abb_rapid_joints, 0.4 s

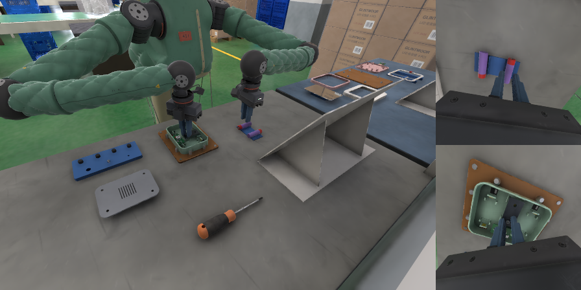R joints 44 70 -48 133 78 -98 123, 545 -349 41, 0 0 -100, 91 41 0, 12. L joints 76 18 -81 109 78 -98 -11, 635 -121 52, 0 0 -100, -98 18 0, 17. Torso joints 573. Camera 1042 -679 473, -54 54 -64, 69 72 3
T_ROB_R: MoveAbsJ [44.5,70.0,-48.0,133.4,77.8,-98.2,122.8], vmax, fine, tool0;
T_ROB_R: g_MoveTo 12.5;
T_ROB_L: MoveAbsJ [75.7,18.3,-80.9,109.3,77.9,-98.2,-11.2], vmax, fine, tool0;
T_ROB_L: g_MoveTo 17.4;
Set_torso [573.1];

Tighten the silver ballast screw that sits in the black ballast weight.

T_ROB_R: MoveAbsJ [46.8,70.7,-50.7,133.3,78.4,-97.0,70.6], vmax, fine, tool0;
